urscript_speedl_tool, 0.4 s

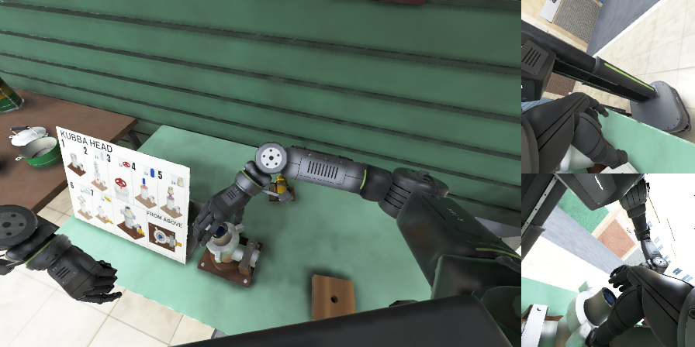R -89 454 190, -29 93 -24, -70 -38 -60, 81, tips 12 -6 103, 17 89 104, 3 90 105, -11 90 102, -23 87 86. L -322 494 94, 25 95 21, -65 1 76, 41, tips 12 -3 104, 13 -75 105, 5 -37 62, -8 -34 55, -18 -33 50. Base. Head -8 52. Camera 628, 0 79 62, 100 0 0

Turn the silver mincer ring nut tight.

speedl(in_tool([0.001, -0.001, -0.001, 0.00, 0.00, 0.00]), a=5) # right
rq_move(0) # right
set_thumb([0.003, 0.001, 0.000]) # right
set_index([0.000, 0.000, 0.000]) # right
set_middle([0.000, 0.000, 0.000]) # right
set_ring([0.000, 0.000, 0.000]) # right
set_little([0.000, 0.000, 0.000]) # right
speedl(in_tool([0.000, 0.000, 0.000, 0.00, 0.00, 0.00]), a=5) # left
rq_move(124) # left
set_thumb([0.000, 0.000, 0.000]) # left
set_index([0.000, 0.000, 0.000]) # left
set_middle([0.000, 0.000, 0.000]) # left
set_ring([0.000, 0.000, 0.000]) # left
set_little([0.000, 0.000, 0.000]) # left
set_base([0.000, 0.000, 0.000])
set_head([0.00, 0.00])
